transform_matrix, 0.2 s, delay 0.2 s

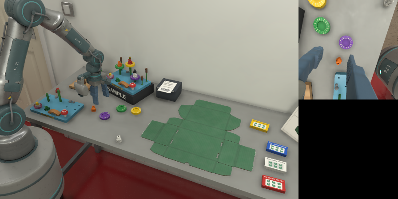R 445 -113 96, -8 2 -100, -99 12 8, 66. Base. Camera -438 -874 901, 73 37 -57, 45 -89 -1
matrix: -0.120 -0.990 -0.076 0.445 -0.993 0.119 0.019 -0.113 -0.009 0.077 -0.997 0.096; gripper: 0.066
base: 0.000 0.000 0.000

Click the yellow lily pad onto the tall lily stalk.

matrix: -0.187 -0.978 -0.090 0.499 -0.982 0.187 0.010 -0.207 0.007 0.091 -0.996 0.103
